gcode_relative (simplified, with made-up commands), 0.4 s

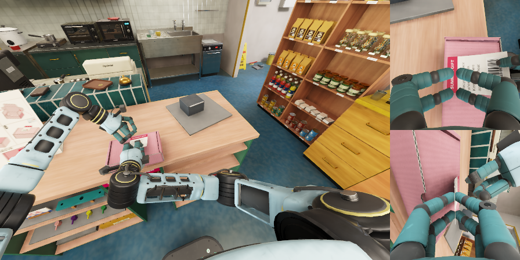R 505 86 967, 90 -3 -42, 42 -1 91, 0, tips 19 -6 130, 19 5 131, -19 6 130, -19 -6 130. L 592 90 964, -2 -57 -82, -100 3 0, 2, tips 19 9 109, 19 -9 109, -19 -10 109, -19 9 109. Base. Head -20 45. Camera 131 -27 1386, 66 -24 -71, -34 -94 0

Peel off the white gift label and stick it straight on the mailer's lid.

T1 G91 G1 X2.1 Y1.0 Z-11.1 A0.5 B13.4 C-0.1 S0.6
T2 G91 G1 X0.2 Y-1.6 Z-0.9 A0.0 B0.0 C0.0 S2.6
